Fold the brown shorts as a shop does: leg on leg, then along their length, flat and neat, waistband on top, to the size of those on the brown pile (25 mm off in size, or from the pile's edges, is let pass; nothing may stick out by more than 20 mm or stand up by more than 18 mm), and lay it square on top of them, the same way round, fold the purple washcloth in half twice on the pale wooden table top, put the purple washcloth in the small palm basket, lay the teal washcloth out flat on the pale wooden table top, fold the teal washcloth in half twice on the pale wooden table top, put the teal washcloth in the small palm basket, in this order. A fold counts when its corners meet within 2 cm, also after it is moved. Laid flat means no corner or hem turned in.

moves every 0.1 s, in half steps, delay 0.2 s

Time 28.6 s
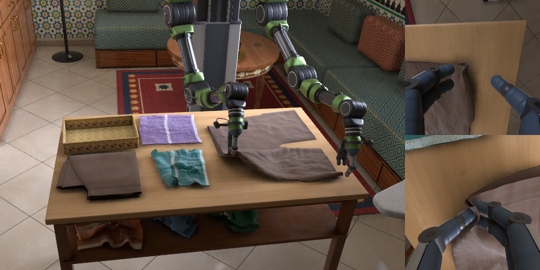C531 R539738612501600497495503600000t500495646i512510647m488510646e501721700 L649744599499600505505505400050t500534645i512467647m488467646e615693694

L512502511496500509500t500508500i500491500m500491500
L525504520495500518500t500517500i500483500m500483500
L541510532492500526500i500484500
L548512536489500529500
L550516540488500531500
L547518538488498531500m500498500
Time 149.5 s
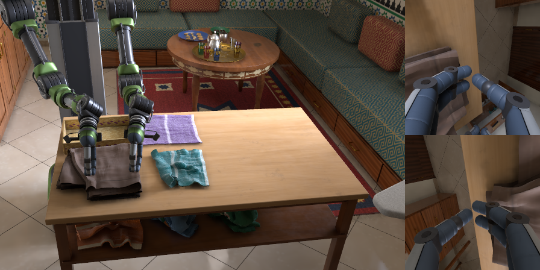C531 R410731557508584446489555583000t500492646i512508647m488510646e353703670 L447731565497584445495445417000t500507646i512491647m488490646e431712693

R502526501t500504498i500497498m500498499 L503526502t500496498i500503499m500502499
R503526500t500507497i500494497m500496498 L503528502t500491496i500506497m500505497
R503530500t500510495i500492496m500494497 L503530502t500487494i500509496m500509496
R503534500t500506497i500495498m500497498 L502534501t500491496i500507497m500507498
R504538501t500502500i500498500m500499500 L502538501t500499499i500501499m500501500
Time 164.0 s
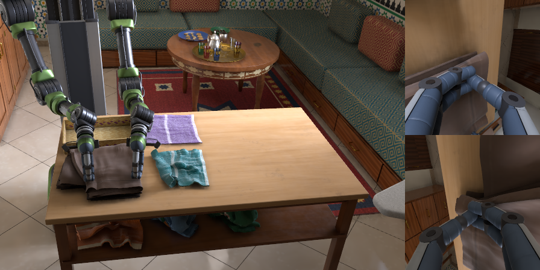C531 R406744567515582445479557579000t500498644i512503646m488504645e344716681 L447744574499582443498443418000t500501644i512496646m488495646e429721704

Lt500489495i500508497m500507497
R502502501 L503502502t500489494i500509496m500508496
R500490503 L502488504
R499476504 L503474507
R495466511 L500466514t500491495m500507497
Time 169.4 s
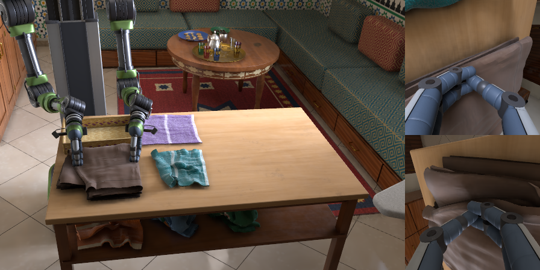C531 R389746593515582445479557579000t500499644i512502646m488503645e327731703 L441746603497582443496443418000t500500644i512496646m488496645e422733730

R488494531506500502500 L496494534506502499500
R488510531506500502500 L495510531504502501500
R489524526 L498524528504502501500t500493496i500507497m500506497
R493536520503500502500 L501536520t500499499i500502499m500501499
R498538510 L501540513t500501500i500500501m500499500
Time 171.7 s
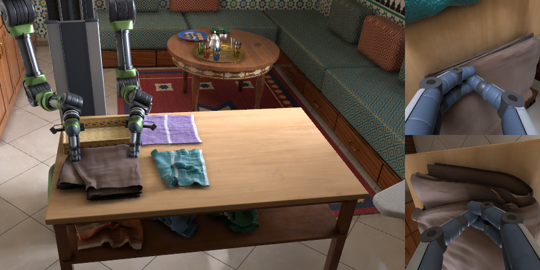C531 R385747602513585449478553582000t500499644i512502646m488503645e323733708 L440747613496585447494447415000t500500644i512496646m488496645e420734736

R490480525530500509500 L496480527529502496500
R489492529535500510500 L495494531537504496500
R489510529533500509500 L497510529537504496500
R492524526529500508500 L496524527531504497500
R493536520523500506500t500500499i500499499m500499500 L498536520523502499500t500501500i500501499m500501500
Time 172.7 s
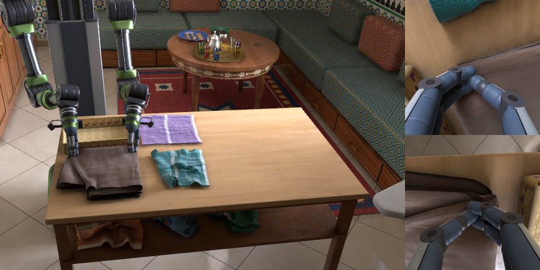C531 R381748610505598479475522594000t500499644i512502646m488504646e327731701 L437748622497598479490479403000t500501645i512495646m488496646e422732728

R503490500 L503492500
R504476501500502500500 L503476500
R506462502498504499500 L500460500497502500500
R508452503498506499500 L496454499
R511448505 L491450499497502500500
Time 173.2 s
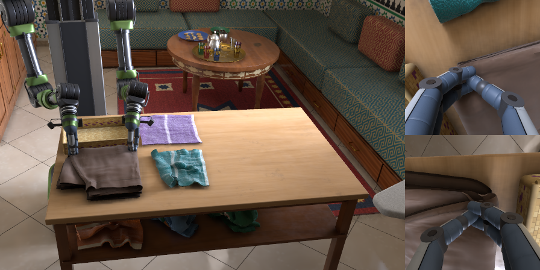C531 R381745610505598479476521595000t500499644i512502646m488504646e328731701 L437745622498598479490479403000t500500644i512496646m488496645e422732727

R515448506497506500500i500490495 L486448500497502500500
R518452505 L483454500
R521460505497506500500 L481460499497502500500
R523466506t500496501i500502500m500502501 L481468499t500499499i500504499m500503499
R520474507498504499500t500495501m500503501 L484474499t500500499i500503499m500502499
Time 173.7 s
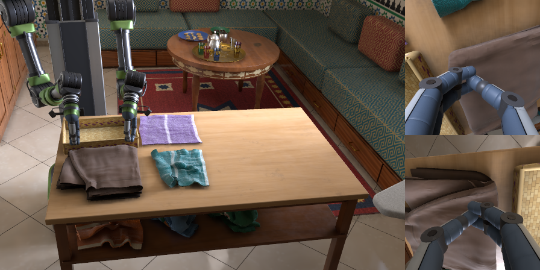C531 R383734611505597477480523595000t500499644i512502646m488504646e332729698 L434734621497597477488477403000t500500644i512496646m488496645e423731723

R512486504i500502500 L490486500t500503501i500499500m500499501
R506494502t500498500m500501500 Lt500502500
R504500501t500500499i500500499m500499500 Li500500499m500499500
Ri500499499m500498499
Li500501500
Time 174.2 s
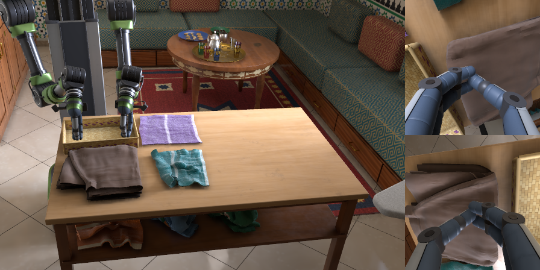C531 R386729612505597476482524595000t500496644i512503646m488506646e335727696 L431729621497597476488476404000t500503644i512495646m488495646e423730721

hold
R504502498 L507504497497500500500
R505504493497500500500i500500501 L511508495494500501500
R506504487 L517512493492500501500
R507504483496500499500 L520516492492498501500
R508504479496502499500i500501500 L523520492489498502500
R510504475493502500500 L521524491487498501500
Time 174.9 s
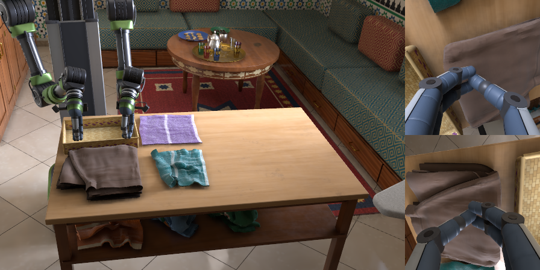C531 R387729611505597475482526595000t500496644i512503646m488505646e336727696 L433730620497596473488473405000t500503644i512496646m488495646e423730722

R512504472491502499500 L521528491487498501500
R513504468491500499500 L520534492486498502500i500500499
R512504465491500499500t500499500 L517538493484498501500
R514506463490502498500 L516542494484498501500m500499500
R515506462490502498500 L513544495487498501500
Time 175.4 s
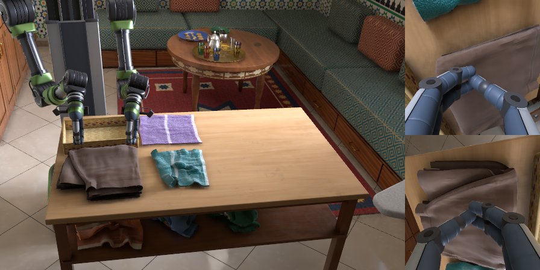C531 R389730604505595469483531594000t500496644i512503646m488505646e337726694 L437736617496593464490463408000t500503644i512496646m488495646e423732727

R514506459490502498500m500499500 L512546496487498501500t500501500
R514504459488500499500 L508544499487500501500
R516506460488500499500 L507544500489500502500
R516506460490502498500 L504538501490500500500
R515506462490502498500 L503532502492498501500t500494498i500503499m500503499
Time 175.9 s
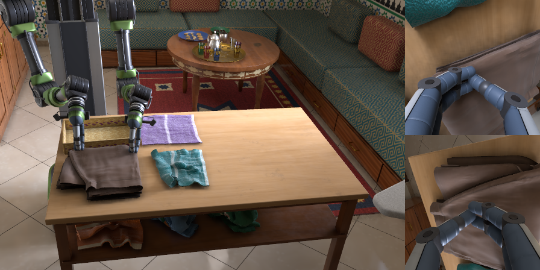C531 R391730595506592462484539591000t500496644i512503646m488504646e338724691 L439745616496589454491454412000t500503644i512495645m488495645e421734735

R514506463490502498500 L503522502t500489495i500507497m500506497
R514506466491500499500 Lt500489495i500508497m500507497
R513506468491500499500
R511506471493500500500
R510504475493502500500 Lt500491496
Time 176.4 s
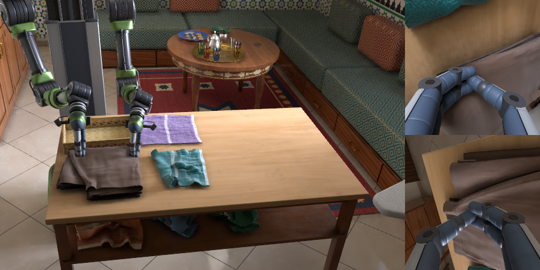C531 R394731587507589456486545588000t500495644i512503646m488504646e340722688 L439749616496586450492450414000t500501643i512496645m488496645e420735739

R508504479494502498500 Lt500490496i500508497m500507498
R509504484
R506504487496500499500i500501500 Lm500507497
hold
hold
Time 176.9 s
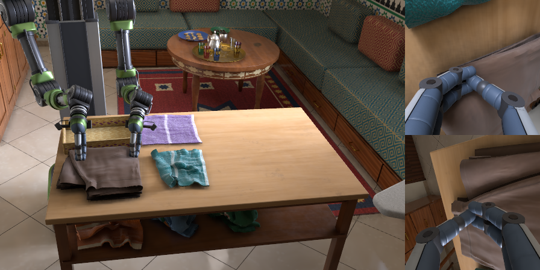C531 R396731581508587451487549586000t500495644i512503646m488504646e341721686 L439749616495586450493450414000t500500644i512496646m488497646e420735739

R503502500
hold
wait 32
L503508500
L503512500
hold
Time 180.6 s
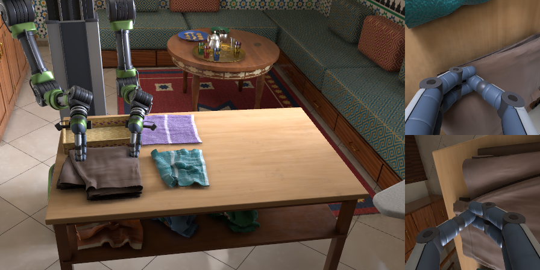C531 R396731580508586450487550585000t500495644i512503646m488504646e341721686 L439749616495586450493450414000t500500644i512496646m488497645e420735739

hold
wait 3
L504488498
L503472495
L505462489497500500500
L505464482493498500500
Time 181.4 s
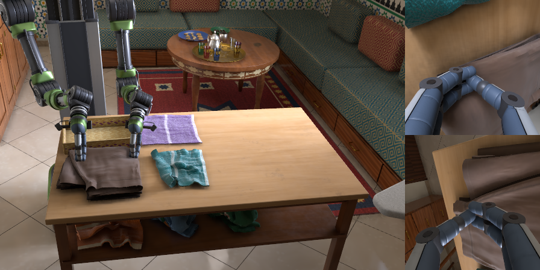C531 R396731580508586450487550585000t500495644i512503646m488504646e341721686 L439750616495587450492450414000t500500644i512496646m488497645e420735738

L507476476492496501500
L507494473490496500500
L507514473492498501500
L506530475493498500500
L505544482494498501500t500499498i500504498m500503499
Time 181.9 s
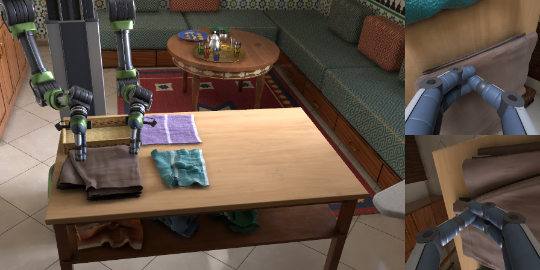C531 R396731580508586450487550585000t500495644i512503646m488504646e341721686 L440743611496584446494446416000t500500644i512496646m488496645e421734735

L505548489t500496498
L504536498t500492497i500507497m500506498
Lt500489495i500508496m500507497
hold
hold
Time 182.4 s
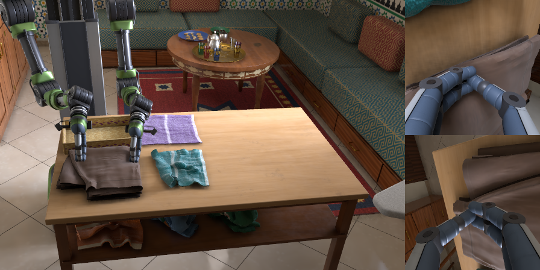C531 R396731580508586450487550585000t500495644i512503646m488504646e341721686 L441750607496582443495443418000t500501644i512496646m488497645e421734735

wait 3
L504504501
L504490498
L506474495
L506464487m500507497
L507464483500498500500
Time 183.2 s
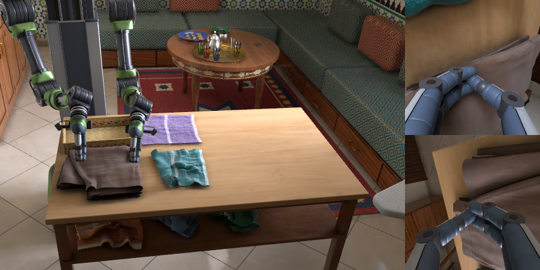C531 R396731580508586450487550585000t500495644i512503646m488504646e341721686 L441750607496582443495443418000t500500644i512496646m488497645e421734735

L507476476
L508492471
L508514471500498500500
L507530476
L507542483t500500499i500503499m500502499
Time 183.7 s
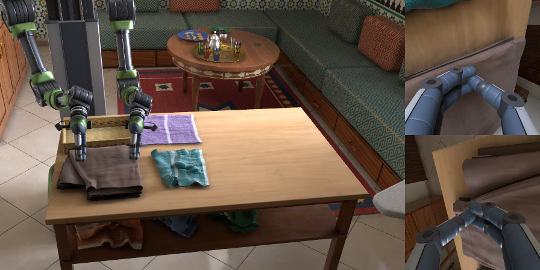C531 R396731580508586450487550585000t500495644i512503646m488504646e341721686 L441743603497582443496443418000t500500644i512496646m488496646e422732729

L504544491t500496498i500504498m500503498
L505534496t500492496i500507497m500506497
Lt500489495i500508496m500507497
hold
Li500508496
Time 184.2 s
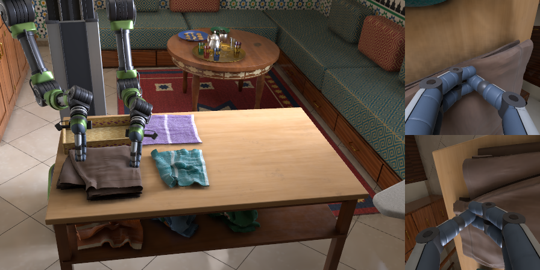C531 R396731580508586450487550585000t500495644i512503646m488504646e341721686 L442750599497582443497443418000t500501644i512496646m488497645e423732727

hold
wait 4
L503490500
L503472495
L505462489
L507464480500498500500
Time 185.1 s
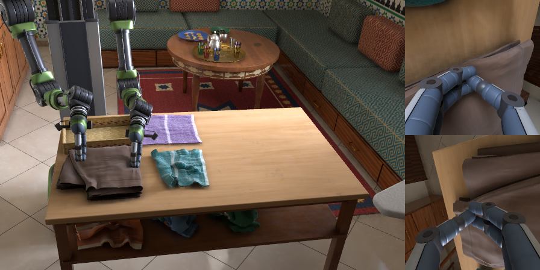C531 R396731580508586450487550585000t500495644i512503646m488504646e341721686 L442749599497582443497443418000t500500644i512496646m488497645e423732727

L507478476
L508492471500498500500
L508512471
L507528476t500500499i500502499m500501499
L507542483t500501500m500501500
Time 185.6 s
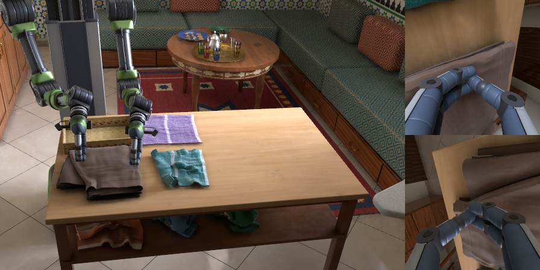C531 R396731580508586450487550585000t500495644i512503646m488504646e341721686 L443743594498582443498443418000t500500644i512496646m488496646e424730722

L506546492500498500500t500504500i500499500m500498500
L504534498t500495498i500504499m500503499
Lt500489495i500508496m500507497
Lt500488495i500509496m500507497
hold
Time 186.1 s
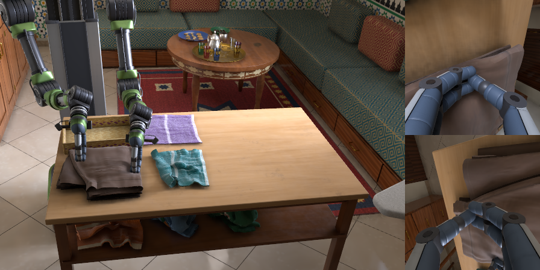C531 R396731580508586450487550585000t500495644i512503646m488504646e341721686 L444750590499582443499443418000t500502644i512496646m488497645e425729719

hold
L504508501
hold
L503504500
L504490498
L505474496
L505464489
L507462483i500508496
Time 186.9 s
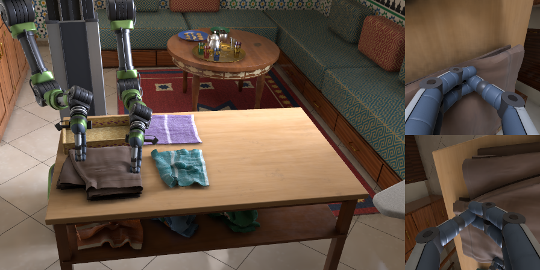C531 R396731580508586450487550585000t500495644i512503646m488504646e341721686 L444750590499582443499443418000t500500644i512497646m488497645e425729719

L508474474
L508492471
L508512471
L507528476t500499499i500503499m500502499
L507540483t500500499
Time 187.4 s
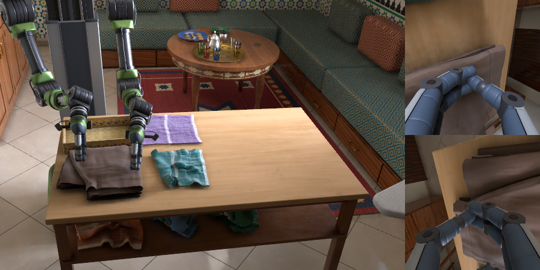C531 R396731580508586450487550585000t500495644i512503646m488504646e341721686 L445743586499582443499443418000t500500644i512496646m488497645e426726714

L504546491t500504501i500499500m500498501
L504534498t500497499i500502499m500501500
Lt500491497i500506497m500505498
L504510501t500488495i500509496m500507497
hold
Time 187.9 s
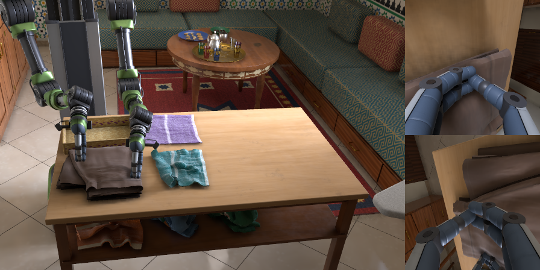C531 R396731580508586450487550585000t500495644i512503646m488504646e341721686 L445750582499582443499443418000t500502644i512496646m488497645e427725711

hold
hold
Li500508496
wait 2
L504490501
L505472496
L505462489
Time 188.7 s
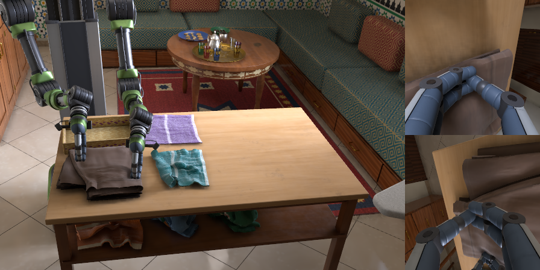C531 R396731580508586450487550585000t500495644i512503646m488504646e341721686 L445750582499582443499443418000t500500644i512496646m488497645e427725711

L508464481
L509476477
L510492472
L508512474
L507528476t500501499i500502499m500501499
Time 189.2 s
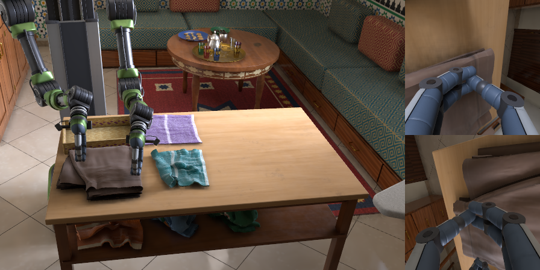C531 R396731580508586450487550585000t500495644i512503646m488504646e341721686 L446743578499582443499443418000t500500644i512496646m488497645e428723708

L507542483
L504546491t500502500i500501500m500500501
L504534498t500496499i500503499m500502500
L503518500t500491497i500506497m500505498
Lt500488495i500508496m500507497
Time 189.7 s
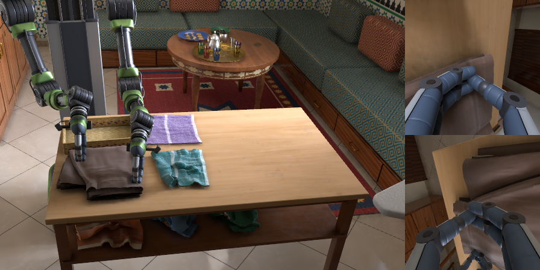C531 R396732580508586450487550585000t500495644i512503646m488504646e341721686 L447749573499582443499443418000t500502644i512496646m488496645e429720704

hold
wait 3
L504504501
L506490499
L505472496
L505462489
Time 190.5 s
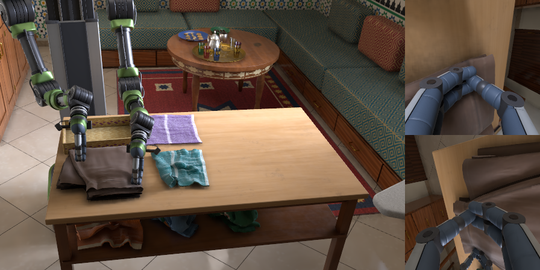C531 R396731580508586450487550585000t500495644i512503646m488504646e341721686 L447750573499582443499443418000t500500644i512497646m488497645e429720704

L507462483m500507496
L509476477
L508494474
L508512474
L508530479t500501499i500502499m500501499
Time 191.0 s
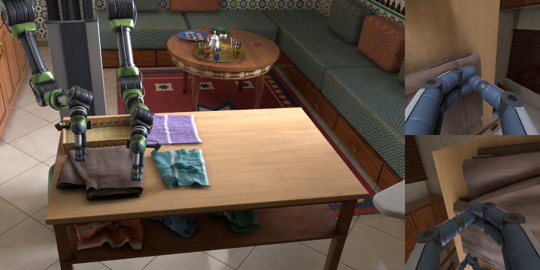C531 R396731580508586450487550585000t500495644i512503646m488504646e341721686 L448744570499582443499443418000t500500644i512496646m488497646e430718700

L507542483
L504548491t500502500i500501500m500501500
L503534495t500496500i500503499m500502500
Lt500491497i500506497m500505498
Lt500488495i500508496m500507497
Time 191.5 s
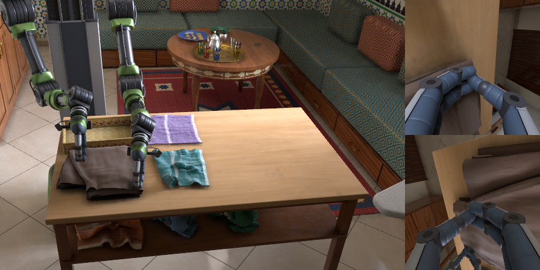C531 R396732580508586450487550585000t500495644i512503646m488504646e341721686 L449749565499582443499443418000t500502644i512496646m488496645e431715696

Lt500489494
hold
L504508501
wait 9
R503502500
R509504491
R515506479
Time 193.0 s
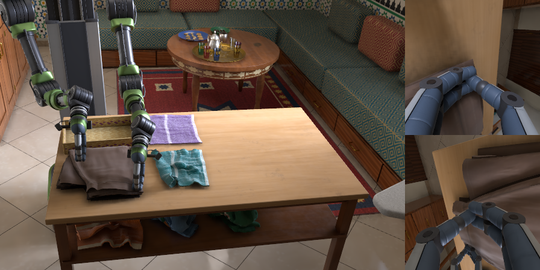C531 R396731580508586450487550585000t500495644i512503646m488504646e341721686 L449751565499582443499443418000t500499644i512496646m488497645e431714696

R520508468
R525510461498498499500
R527516458
R528518456497498500500
R528524456497498500500 L503508502
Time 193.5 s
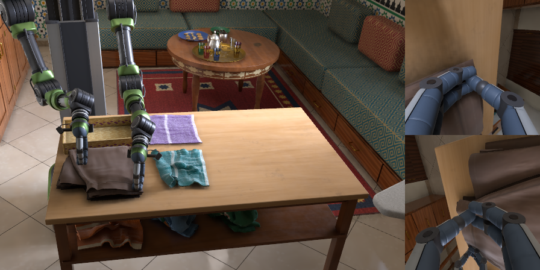C531 R399733575508586450486550585000t500495644i512503646m488504646e343718682 L449751565499582443499443418000t500499644i512496646m488497645e431714696

R526528460496498499500
R524532463
R520536468
R517538475497498500500
R514540480
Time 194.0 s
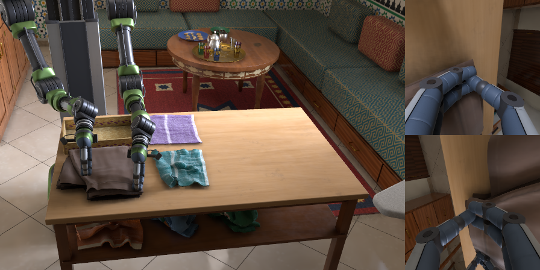C531 R404738565509585448485552584000t500495644i512503646m488504646e347712676 L449751565499582443499443418000t500499644i512496646m488497645e431714696

R511540488496498499500
R509538491
R506534495t500502500i500499500
R505528496t500507498i500495499m500496498
Rt500511496i500492497m500492497
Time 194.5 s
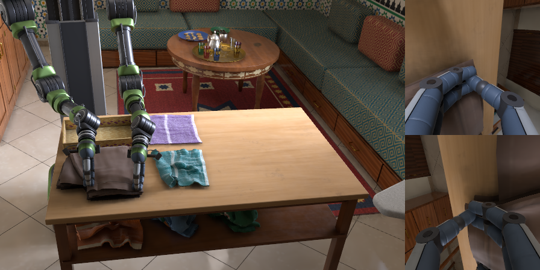C531 R407745561510584447484554583000t500495644i512503646m488504646e349709674 L449751565499582443499443418000t500499644i512496646m488497645e431714696

Rt500512495i500491496m500492496
R504506498i500491496
R505506496
R507506493
R507504490t500510495i500491496
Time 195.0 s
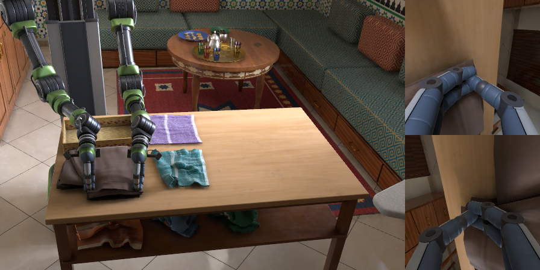C531 R407749560510584446484554582000t500499644i512502646m488504646e349708673 L449751565499582443499443418000t500499644i512496646m488497645e431714696

R508504489t500511495i500490495
R508504489
R510504490
R509506491i500490496
R509504491
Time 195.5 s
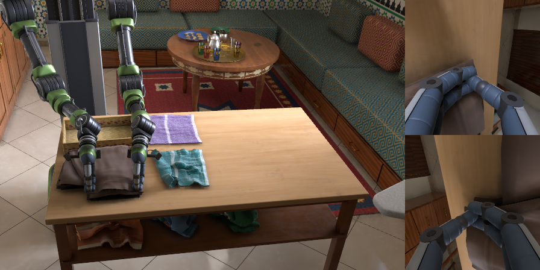C531 R408749558510584446484554582000t500499644i512502646m488504646e350706671 L449751565499582443499443418000t500499644i512496646m488497645e431714696

R506504492
Ri500490495
R505504496
hold
hold
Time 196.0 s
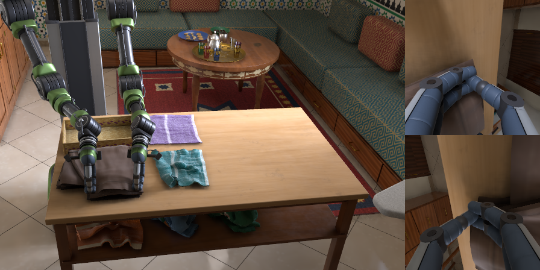C531 R409749557510584447484554582000t500499644i512502647m488504646e352704670 L449751565499582443499443418000t500499644i512496646m488497645e431714696

hold
hold
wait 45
R503508500
R503512500
R504516501
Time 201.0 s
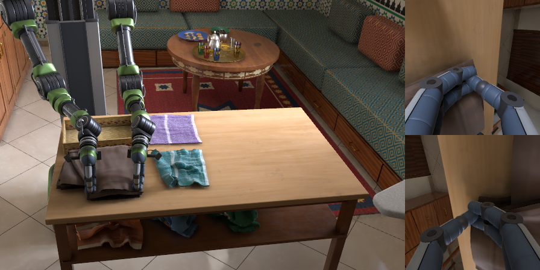C531 R409749557510584447484554582000t500499644i512502646m488504646e352704670 L449751565499582443499443418000t500499644i512496646m488497645e431714696

R506516499
hold
hold
R503508500500500500500
hold
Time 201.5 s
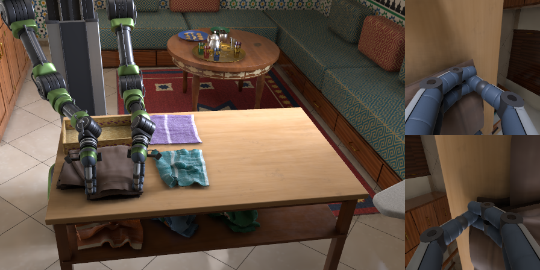C531 R409750557510584446484555582000t500499644i512502646m488504646e352704669 L449751565499582443499443418000t500499644i512496646m488497645e431714696

hold
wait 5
R503500500 L503498500
R503490500502500501500 L502488501
R502478501 L502478504503502500500
R502468504504502501500 L501468506506502499500
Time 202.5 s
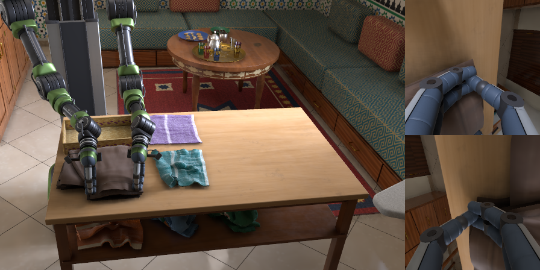C531 R409750557510584447484554582000t500499644i512502646m488504646e352704670 L449750565499582443499443418000t500499644i512496646m488497645e431714696

R500460510504502501500 L501460508506502499500
R498452513504502501500 L500454514506502499500
R493450520506502502500 L498452523507502500500
R492448526506502502500 L497450529507502500500
R488450535506502502500 L495448535509502501500t500501500i500502499m500501500
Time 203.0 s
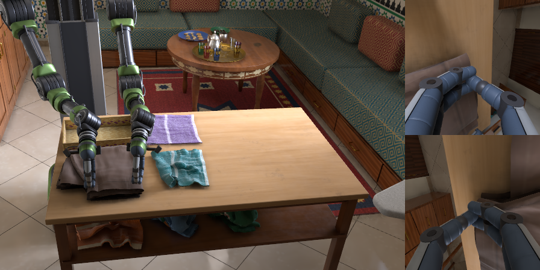C531 R408743558509585449485552584000t500499644i512502646m488504646e351705670 L449743566499584446497446416000t500499644i512496646m488497646e431714696

R483450545506504502500t500499500i500499499m500499500 L492450543509502501500t500504500i500499500m500499500
R479452554509504501500t500496501i500502500m500502501 L489452554510502500500t500505501m500498501
R476454562509504501500 L487454564510502500500t500503500m500498500
R472458568509502501500m500501500 L484458572510502500500t500501500i500501500m500499500
R469462576508502503500t500500499i500499499m500499499 L482462578509502501500
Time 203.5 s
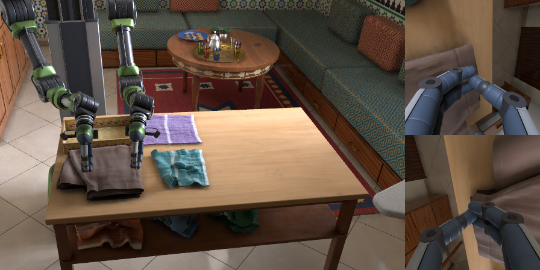C531 R405731566508588453486548587000t500497644i512503647m488505646e349710674 L447731575498587451496451413000t500502644i512496646m488496646e430717699

R467468582508502503500 L481468582507502500500i500501500
R466472584506504502500 L482472585508502499500i500499500
R466476584506504502500m500499500 L481478587510502500500t500501500
R467480582506504502500 L481480582
R469486576506502502500 L482486578507502500500
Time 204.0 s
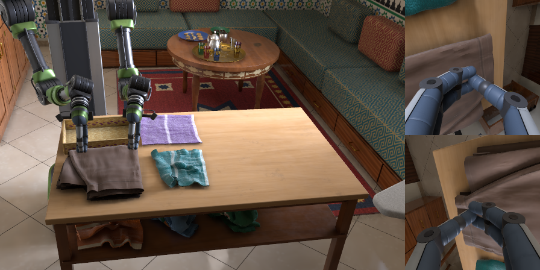C531 R398723581506590458487543589000t500497644i512503646m488505646e345717682 L443723590498590456495456410000t500503644i512496646m488496645e428722707

R471490570506502502500 L485490570507502500500m500498500
R476492559 L487492560
R481494548504502501500 L490494549504502501500t500502500
R489498529 L494500530m500498501
Rm500499500 L498502513
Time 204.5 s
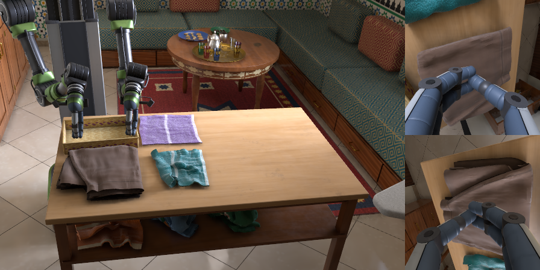C531 R389718600505592461489539591000t500496644i512503646m488505646e341723691 L438718609498592461494461408000t500503643i512496646m488496645e426727715

hold
Ri500501500
hold
Rm500499499
Rt500499500 L503502502
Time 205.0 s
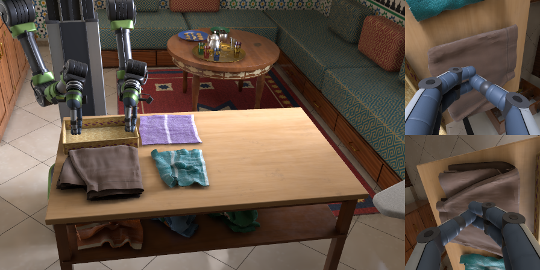C531 R388718604505593463489538592000t500496644i512503646m488505646e340724692 L437718613497593462493462408000t500504643i512496646m488495646e425728717

L503500502m500501500
hold
Rm500499500 L503500502
Lt500500501
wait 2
R509506509502500501500 L503506507503500500500
R517510514504498501500 L504512512m500501500
